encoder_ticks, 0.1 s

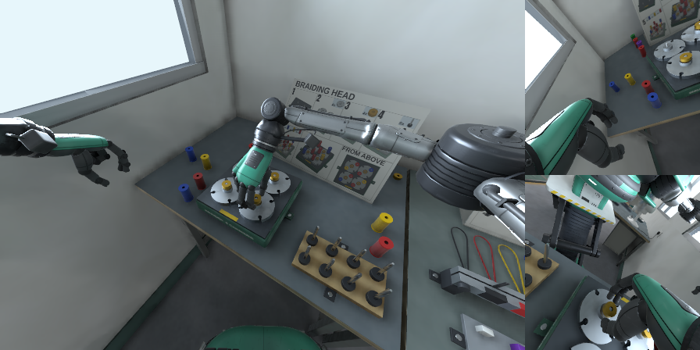R joints 94 18 -90 76 123 -86 -90, 444 25 93, -1 1 -100, -82 57 1, 34, tips 15 22 124, 24 71 125, 6 71 125, -10 40 66, -22 39 60. L joints 67 97 -58 116 91 -53 6, 467 389 156, 0 0 -100, -96 26 0, 38, tips 15 -20 124, 24 -73 125, 6 -73 126, -10 -40 66, -21 -39 60. Torso joints 218. Base. Head 1 36. Camera 155 3 470, 71 1 -71, 2 -100 0
3112,2258,1022,2913,3450,1069,1025,34,15,22,124,24,71,125,6,71,125,-10,40,66,-22,39,60,2815,3156,1393,3369,3081,1449,2112,38,15,-20,124,24,-73,125,6,-73,126,-10,-40,66,-21,-39,60,218,0,0,2048,2059,2457

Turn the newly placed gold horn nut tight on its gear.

3114,2254,1020,2909,3447,1065,1024,33,15,22,124,24,70,125,6,71,125,-10,40,66,-21,39,59,2815,3156,1393,3368,3082,1450,2111,38,15,-20,124,23,-73,125,6,-73,126,-10,-40,66,-21,-39,60,218,0,0,2048,2061,2458
